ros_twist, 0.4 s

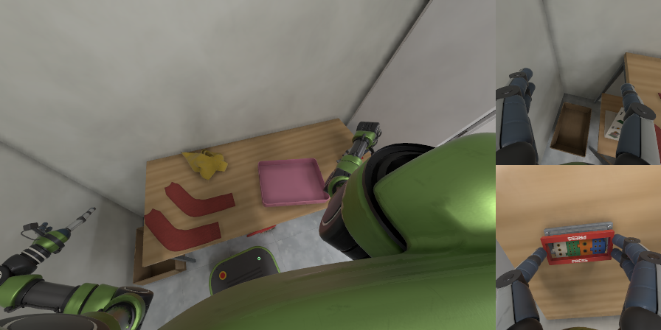R 391 -795 62, 0 1 -100, 10 99 1, 96, tips 0 -57 145, 12 56 146, -12 56 146. L 519 548 172, 85 8 -51, 8 -100 -2, 126, tips 0 75 145, 12 -74 147, -12 -74 147. Base. Camera 98 -27 821, 51 -20 -84, -37 -93 0

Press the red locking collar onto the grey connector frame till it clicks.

right_twist: {linear: {x: 0.006, y: 0.001, z: -0.006}, angular: {x: -0.01, y: 0.00, z: 0.00}}
right_gripper: {position: 0.082}
right_thumb: {thumb_x: 0.000, thumb_y: 0.000, thumb_z: 0.000}
right_index: {index_x: 0.000, index_y: 0.000, index_z: 0.000}
right_middle: {middle_x: 0.000, middle_y: 0.000, middle_z: 0.000}
left_twist: {linear: {x: 0.000, y: 0.000, z: 0.000}, angular: {x: 0.00, y: 0.00, z: 0.00}}
left_gripper: {position: 0.126}
left_thumb: {thumb_x: 0.000, thumb_y: 0.000, thumb_z: 0.000}
left_index: {index_x: 0.000, index_y: 0.000, index_z: 0.000}
left_middle: {middle_x: 0.000, middle_y: 0.000, middle_z: 0.000}
cmd_vel: {linear: {x: 0.000, y: 0.000}, angular: {z: 0.000}}
